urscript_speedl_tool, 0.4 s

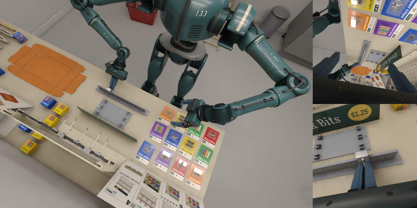R -183 830 457, -34 70 -63, -89 -1 46, 3. L 169 689 262, -57 77 29, -46 0 -89, 110. Base. Camera 878, 8 91 40, 100 -9 0

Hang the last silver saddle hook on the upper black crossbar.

speedl(in_tool([0.190, 0.011, -0.053, 0.00, 0.00, 0.00]), a=5) # right
rq_move(255) # right
speedl(in_tool([0.000, 0.000, 0.000, 0.00, 0.00, 0.00]), a=5) # left
rq_move(0) # left
set_base([0.000, 0.000, 0.000])
